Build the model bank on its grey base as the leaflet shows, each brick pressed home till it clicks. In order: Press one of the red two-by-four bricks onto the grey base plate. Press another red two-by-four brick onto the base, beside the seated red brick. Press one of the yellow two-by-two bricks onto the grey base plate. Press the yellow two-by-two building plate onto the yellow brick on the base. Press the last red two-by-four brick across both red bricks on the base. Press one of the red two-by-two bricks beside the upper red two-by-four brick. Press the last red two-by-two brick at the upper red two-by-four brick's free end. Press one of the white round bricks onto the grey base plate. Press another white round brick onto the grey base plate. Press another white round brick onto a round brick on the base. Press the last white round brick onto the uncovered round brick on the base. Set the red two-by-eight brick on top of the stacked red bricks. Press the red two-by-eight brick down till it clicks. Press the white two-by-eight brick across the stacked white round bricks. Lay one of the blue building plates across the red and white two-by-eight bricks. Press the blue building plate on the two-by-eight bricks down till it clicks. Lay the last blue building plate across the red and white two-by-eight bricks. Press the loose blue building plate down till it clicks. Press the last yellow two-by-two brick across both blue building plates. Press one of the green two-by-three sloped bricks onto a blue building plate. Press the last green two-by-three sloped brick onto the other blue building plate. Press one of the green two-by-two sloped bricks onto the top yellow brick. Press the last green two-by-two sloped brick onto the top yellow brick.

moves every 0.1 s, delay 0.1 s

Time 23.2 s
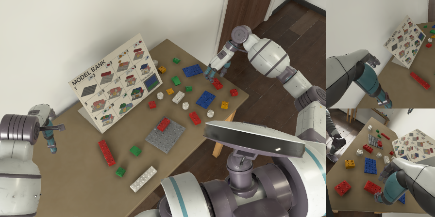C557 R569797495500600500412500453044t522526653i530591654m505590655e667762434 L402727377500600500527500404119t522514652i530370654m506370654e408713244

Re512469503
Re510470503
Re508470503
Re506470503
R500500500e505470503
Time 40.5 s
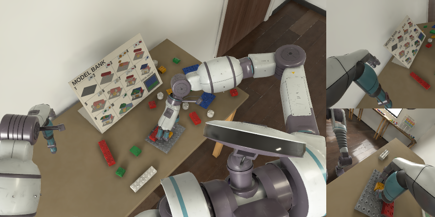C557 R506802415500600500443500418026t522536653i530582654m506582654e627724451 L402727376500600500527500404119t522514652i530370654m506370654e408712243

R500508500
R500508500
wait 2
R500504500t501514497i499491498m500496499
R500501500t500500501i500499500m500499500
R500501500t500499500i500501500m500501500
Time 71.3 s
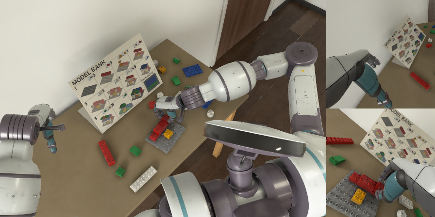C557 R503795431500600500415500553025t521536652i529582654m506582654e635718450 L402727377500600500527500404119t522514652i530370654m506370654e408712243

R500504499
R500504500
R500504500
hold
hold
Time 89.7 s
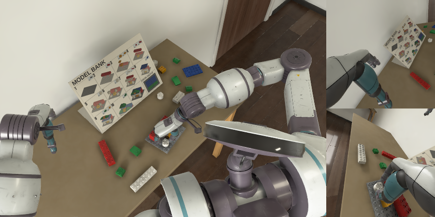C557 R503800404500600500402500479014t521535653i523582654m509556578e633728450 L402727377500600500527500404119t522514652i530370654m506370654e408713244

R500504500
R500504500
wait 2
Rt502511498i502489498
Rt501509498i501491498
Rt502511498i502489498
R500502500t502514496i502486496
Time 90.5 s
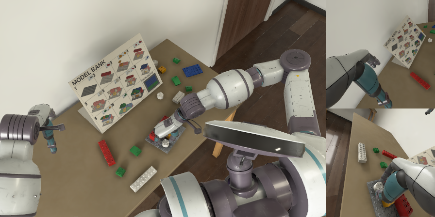C557 R503801404500600500402500479013t521535653i523582655m509556578e633729450 L402727377500600500527500404119t522514652i530370654m506370654e408713244

R500505500t502517496i502484496
R500508500t502519495i502482495
R500510500t502521494i503480494
R500509500
hold
R500507500t503520494
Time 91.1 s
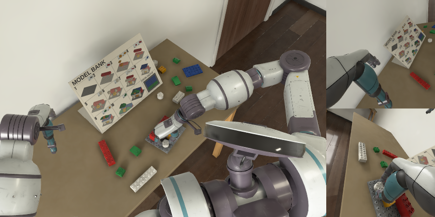C557 R502803404500600500402500479012t521536652i523581654m509556578e633730450 L402727376500600500527500404119t522514652i530370654m506370654e408713244

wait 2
R501504500t501511498i501490498
R501501500t500501500i500500501
R500501500t500499500i500501500
R500501500
Rt500499500i500500499
Rt500499500
Rt500498500i500501500
R500496500
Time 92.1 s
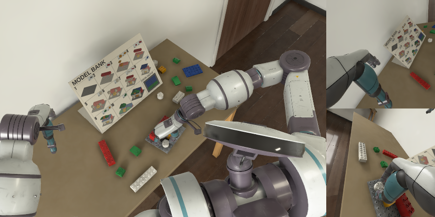C557 R503803404500600500402500479016t521534653i523584654m509556578e633730450 L402727377500600500527500404119t522514652i530370654m506370654e408713244

R500489500e499490500
R500477501e501482500
R500465501i500499500e501476499
R505462513500495500500t500496500i499503500m500499504
R513468532500488500500t500494500i499505500m500498508
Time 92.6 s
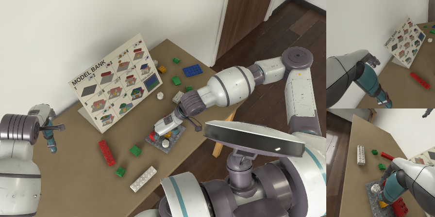C557 R503792404500600500402500479017t521532653i523584654m509556578e635722450 L402727377500600500527500404119t522514652i530370654m506370654e408713244

R520479551499482500500m500498509
R523487560499479500500i500503500m500499509
R524494564499477499500m500500503
R524499564500477499500t501499501m500500503
R523507561500477499500m500501503e501519500
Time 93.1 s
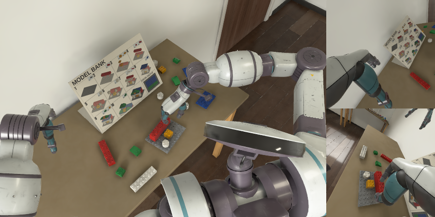C557 R513784430500600500415500448025t521527653i522590655m509554589e646727447 L402727377500600500527500404119t522514652i530370654m506370654e408713244

R522517558500478500500e495518501
R520524551500480499500e490517502
R516525542500483499500e489516502
R511523530501487499500e489512502
R507519519501492499500e491507502
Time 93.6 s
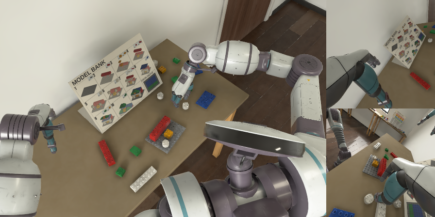C557 R523792455499600499437499423026t521526654i522590655m509554592e643735448 L402727377500600500527500404119t522514652i530370654m506370654e408713244

R504514509501496499500e495505501
hold
hold
hold
hold
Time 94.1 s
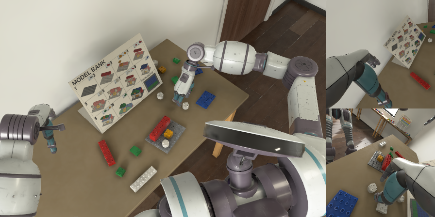C557 R524797459500600500441500419026t521526654i522590655m509554592e642737448 L402727377500600500527500404119t522514652i530370654m506370654e408713244

R503505498
R507509495
R508514494
R507514496t500503500i500499500
R504513498t500506500i500495500
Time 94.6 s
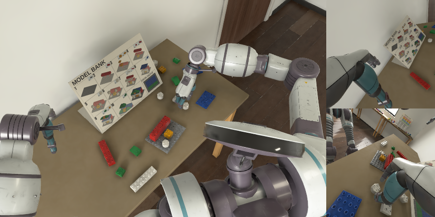C557 R527801457500600500441500419025t522526654i522590655m509554592e645739447 L402727377500600500527500404119t522514652i530370654m506370654e408713244

R502509499t500509499i501492500
Rt500511499i501490500
Rt500504500i501491500
Ri500498499
Rt501509497i501490497m500500497
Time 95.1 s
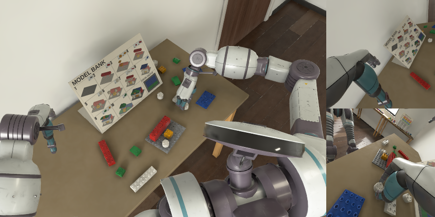C557 R527803456500600500441500419015t521533654i523582655m509554593e645741447 L402727377500600500527500404119t522514652i530370654m506370654e408713244

Rt502519494i503483494m500499496
Rt502521493i503480494
Rt502521494i503480494m500500496
R500496500m500500496
R500490500i503480494m500500496e500492501
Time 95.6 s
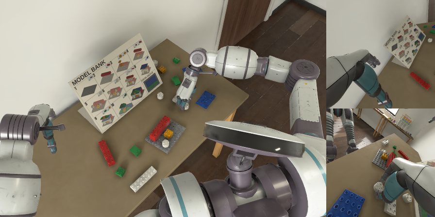C557 R527803456500600500441500419012t522535653i523581654m509554587e645741447 L402727377500600500527500404119t522514652i530370654m506370654e408713244

R500481499500499500500m500500496e500488501
R499472496500497500500e498485502
R496469487500490500500m500500496e492487503
R491471475500481500500e480488506
R487476465500474499500e471491507
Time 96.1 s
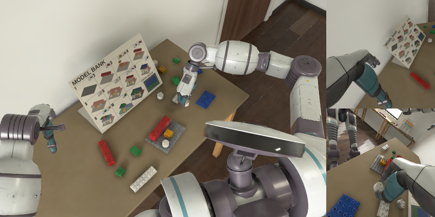C557 R526790452499600500452500412012t521535653i523581654m509554581e642734448 L402727377500600500527500404119t522514652i530370654m506370654e408713244

R485481460500470499500m500501498e463492508
R484486457500468499500e460494507
R484495455499468499500e458498506
R485504456499470499500e458502504
R487515460499472499500e460508502
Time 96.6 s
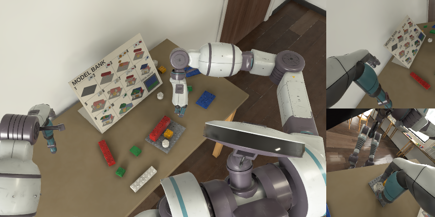C557 R519785433500600500498500400012t521535653i523581654m509555579e627732451 L402727376500600500527500404119t522514652i530370654m506370654e408713244

R490523471500479500500e470511501
R495530485500489500500e483515500
R499529496e495515499
R500521500
R500513500
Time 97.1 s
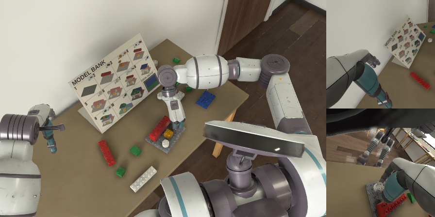C557 R516798423500600500522500402012t521535653i523581654m509555579e615738452 L402727377500600500527500404119t522514652i530370654m506370654e408713244

R500506500
hold
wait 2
R500502500
R500503500
R500504500
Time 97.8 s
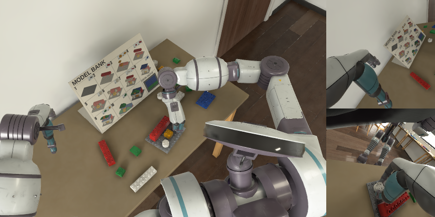C557 R516800423500600500522500402012t521535653i523581654m509555579e615740451 L402727377500600500527500404119t522514652i530370654m506370654e408713244

R500504500
R500505500
R500504500
hold
R500501500
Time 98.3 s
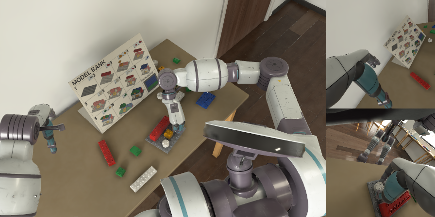C557 R516801423500600500522500402012t521535653i523581654m509555579e615741451 L402727377500600500527500404119t522514652i530370654m506370654e408713244

hold
hold
R500504500
R500506500
R500509500
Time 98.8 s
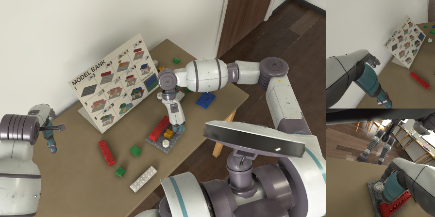C557 R515802423500600500522500402012t521535653i523581654m509555579e615741451 L402727376500600500527500404119t522514652i530370654m506370654e408713244

R500510500
hold
R500507500
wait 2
R500504501t501510498i501490498
R500501501t500501500i500499500e500496501
R500501500t500499500i500501500e500495501
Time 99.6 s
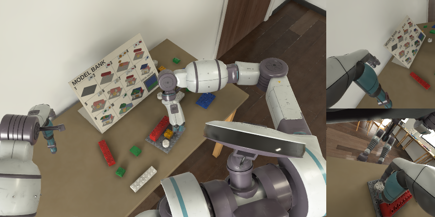C557 R515803423500600500522500402013t521535653i523582654m509555579e615741451 L402727376500600500527500404119t522514652i530370654m506370654e408713244

R500501500e500498500
Rt500499500
Ri500501500
Rt500499500
R500496500
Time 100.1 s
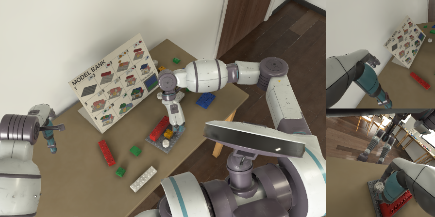C557 R515803423500600500522500402015t521534653i523584654m509555579e615741451 L402727376500600500527500404119t522514652i530370654m506370654e408713244

R500489500
R500477500t501499500i500499500
R501466501500501500500e501482502
R507465512500507500500t500496500i499503500m500499504e513481501
R516472531500516500500t500494500i499506500m500500507e531484500
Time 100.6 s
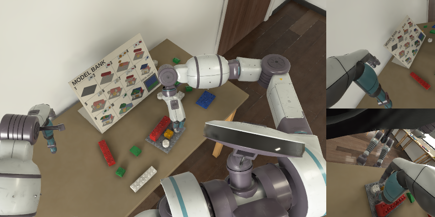C557 R516791424500600501519501402017t522532653i523584654m509555580e617735452 L402727376500600500527500404119t522514652i530370654m506370654e408713244

R524483549499525500500m500500507e546492497
R528492559499530500500i500503500m500500508e549497495
R524496562500531500500t500498500i500502500m500500507e543496494
R520498563500531500500m500499504e535497494
R514498564500531500500m500500503e526497495
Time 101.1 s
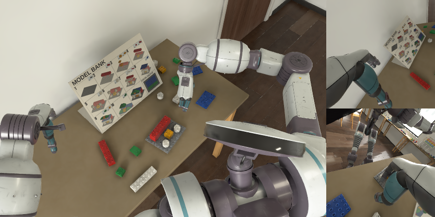C557 R528786452500600500470500404026t521526653i522590654m509554591e638732450 L402727377500600500527500404119t522514652i530370654m506370654e408713244

R509500566500531500500e518499496
R502501566501531500500e509499498
R495502566501531500500e500499500
R487503565501531500500e490499502
R479505563502531500500e482499504
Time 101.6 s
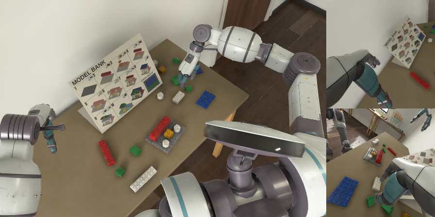C557 R529786485501600498425499434026t521526653i522591654m509554593e640732449 L402727377500600500527500404119t522514652i530370654m506370654e408713244

R472506560502531500500e475498505
R466508557502531500500e470499505
R461508554502531501500e465498505
R456510550502531500500e460498504
R453510546502531500500e456497503
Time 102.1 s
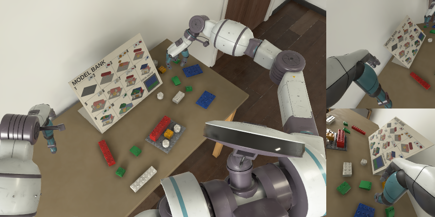C557 R513790513500600498402500482026t521526653i522591654m509554593e623731452 L402727377500600500527500404119t522514652i530370654m506370654e408713244

R450510541502530500500e453497501
R453509536503527501500e455497500
R458509528503522500500e458497497
R468509520502517500500
R478509512502511500500
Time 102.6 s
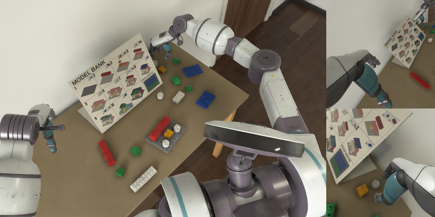C557 R492794530500600498403501524026t521526653i522591654m509554593e600730451 L402727377500600500527500404119t522514652i530370654m506370654e408713244

R488509506502506500500
hold
hold
hold
hold
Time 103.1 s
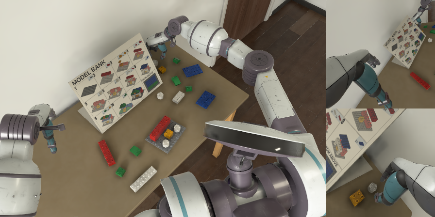C557 R490797532500600500404500529026t521526653i522591654m509554593e597731451 L402727377500600500527500404119t522514652i530370654m506370654e408713244

hold
R499501499
hold
hold
R499500500
hold
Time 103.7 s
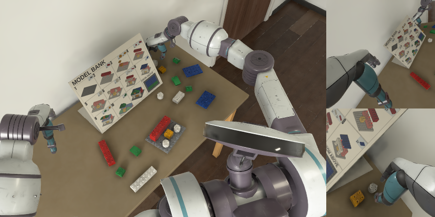C557 R489797532500600500404500529026t521526653i522591654m509554593e597731451 L402727377500600500527500404119t522514652i530370654m506370654e408713244

hold
R499505496
R498509492
R498515491
R498516493t500501500
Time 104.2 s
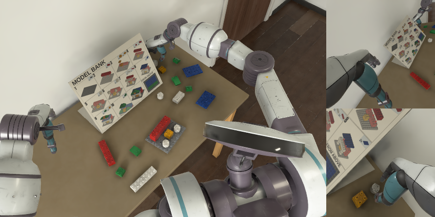C557 R488800529500600500404500529026t521526653i522591654m509554593e599732451 L402727377500600500527500404119t522514652i530370654m506370654e408713244

R499514496t500504500i500496500
R500509499t500508500i501493500
Rt500510501i501490501
Rt500510501i501489501
Rt500501500i500498500
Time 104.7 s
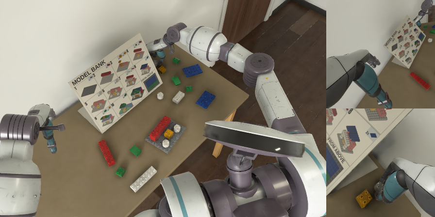C557 R488804528500600500404500529014t521534654i523583656m509554593e599735451 L402727377500600500527500404119t522514652i530370654m506370654e408713244

Rt501508497i501491497m500500497
Rt502516494i503484494m500499496
Rt502520494i503481494
Rt502522494i503479494m500500496
Rm500500496
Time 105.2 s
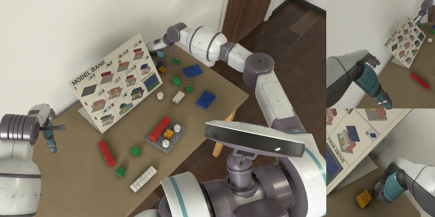C557 R488804528500600500404500529012t522535653i523581654m509553589e599735451 L402727377500600500527500404119t522514652i530370654m506370654e408713244

Rm500500496
Rm500500496
hold
Rm500500496
hold
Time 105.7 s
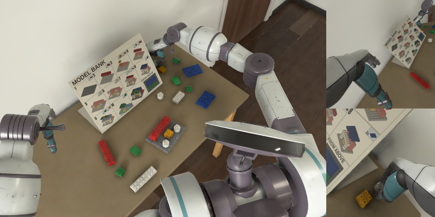C557 R488804528500600500404500529012t522535653i523581655m509554582e599735451 L402727377500600500527500404119t522514652i530370654m506370654e408713244

hold
R500492500m500501498
R501484500e504488500
R506474497500497501500e511484502
R515471492500492500500i504479493m500501499
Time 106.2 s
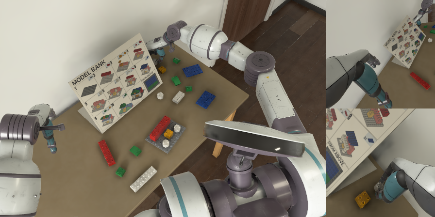C557 R489799528500600500404500528012t522535653i523581655m509555579e601731452 L402727377500600500527500404119t522514652i530370654m506370654e408713244

R531476483500483500500
R545486475500474500500
R554493468499469500500e549507500
R556493465499467500500e547506498
R554492462499466500500e542504497
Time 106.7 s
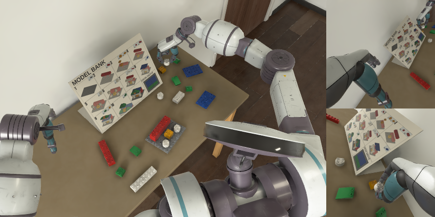C557 R510791515500600502401500487013t521535653i524581655m509555578e623731452 L402727377500600500527500404119t522514652i530370654m506370654e408713244

R552493459498466499500e537505496
R548493455498466499500e534503495
R546494452498466499500e532501494
R541494449498466499500e528500494
R536494445498467499500e523500495
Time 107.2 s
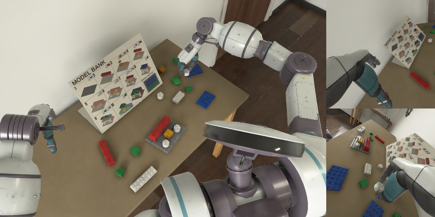C557 R533787493499600502424500435013t521535653i524581655m509555578e642732449 L402727377500600500527500404119t522514652i530370654m506370654e408713244

R529495441498467498500e519500495
R521496438499466498500e513499496
R511497435498466499500e503500499
R502498434498466499500e494500502
R493499435498466499500e482501505
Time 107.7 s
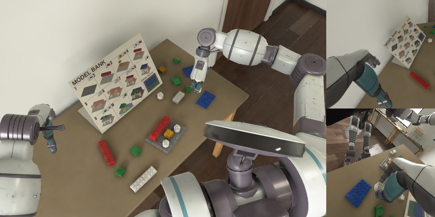C557 R542785462499600501472501404013t521535653i524581655m509555578e648731447 L402727376500600500527500404119t522514652i530370654m506370654e408713244

R484500436499466498500e470501508
R476500438499467499500e460502509
R470502439499467499500e450502510
R465502443499467499500e441501509
R462503446499466499500e433501507
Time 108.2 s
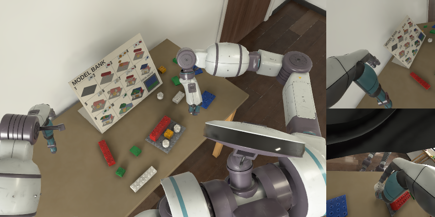C557 R530785432500600501528501404013t521535653i524581655m509555578e628732451 L402727377500600500527500404119t522514652i530370654m506370654e408713244

R458502449499467499500e428487503
R456503450499467500500t503521494i502479493e425477499
R455502454500469500500e422466493
R458505458500471500500e427478489
R466510468500477500500e444493489
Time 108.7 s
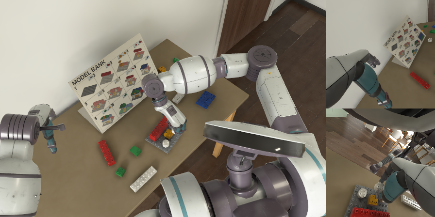C557 R511787410500600500572500430013t522535653i523581655m509555578e598724451 L402727377500600500527500404119t522514652i530370654m506370654e408713244

R477519478499484500500e461509491
R489520491500492501500
R497517497
R501510500
hold
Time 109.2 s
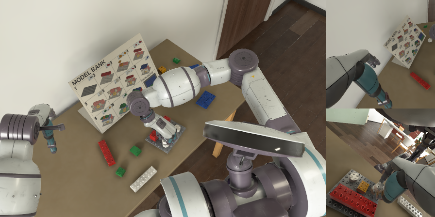C557 R502795402500600500584500446013t522535653i523581655m509555578e580725448 L402727377500600500527500404119t522514652i530370654m506370654e408713244

hold
hold
hold
R500502501
R500504501
R500505501
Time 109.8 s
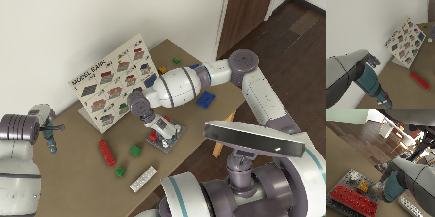C557 R502795402500600500584500446013t522535653i523581655m509555578e580726448 L402727377500600500527500404119t522514652i530370654m506370654e408713244

R500504501
R500504500
R500504500
hold
hold
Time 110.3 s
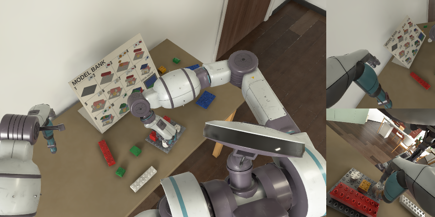C557 R502797403500600500584500446013t522535653i523581655m509555578e580727448 L402727377500600500527500404119t522514652i530370654m506370654e408713244

R500504500
R500506500
R500508500
R500509500
hold
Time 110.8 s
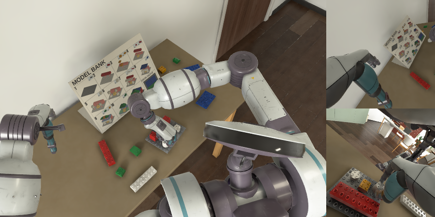C557 R502798402500600500584500446013t522535653i523581654m509555578e580728448 L402727376500600500527500404119t522514652i530370654m506370654e408713244

hold
hold
R500503501t501511498i501490498e500498500
R500501501t500499500i500499500e500496500
R500500500i500501500
R500501500
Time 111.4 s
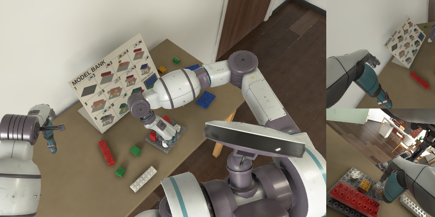C557 R502798403500600500584500446015t522534653i523582655m509555578e580727448 L402727376500600500527500404119t522514652i530370654m506370654e408713244

Rt501500500
Rt500499500i500501500
hold
R500496500t501498500i500501500
R500489500t500499500
R500480503500501500500m500500502
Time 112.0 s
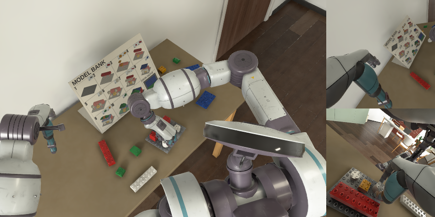C557 R502797403500600500584500446018t522531653i523584655m509555578e580727448 L402727377500600500527500404119t522514652i530370654m506370654e408713244

R499472508500504500500i500501500m500499507e505479501
R497472521500510500500t499497500i499504500m500500507e510474502
R493477539500519500500t499495500i499506500m500500507e515479503
R491486554499525499500m500500507e518492504
R490491561499528500500t500497500m500499506e518498504
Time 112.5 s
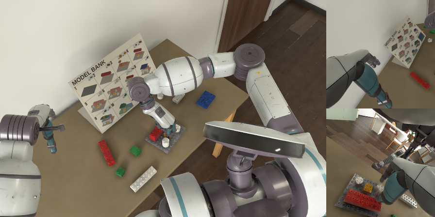C557 R500785416500600500569500428024t521527653i522590655m509555588e586718449 L402727376500600500527500404119t522514652i530370654m506370654e408713244

R490495562500529500500e516500503
R490497563501530500500m500500502e512503503
R490501562501530500500e510505502
R490509561501529501500e506510502
R490514560501528501500e502511501
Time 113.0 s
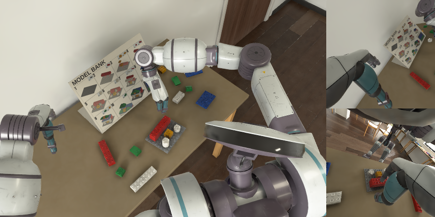C557 R496784444501600499530499405026t521526653i522590655m509554592e590719450 L402727376500600500527500404119t522514652i530370654m506370654e408713244

R491521556501528500500e498516501
R492521549501525500500e498514500
R493520539501521501500e498512500
R495518528501515501500e497510500
R497515517501509501500
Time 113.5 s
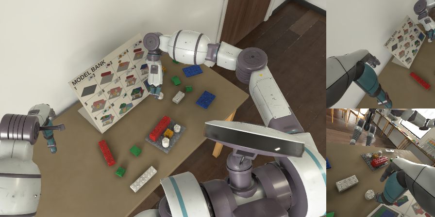C557 R492793470500600499485499401026t521526653i522590655m509554592e589727450 L402727377500600500527500404119t522514652i530370654m506370654e408713244

R498512508501505500500
R499506503
hold
hold
hold
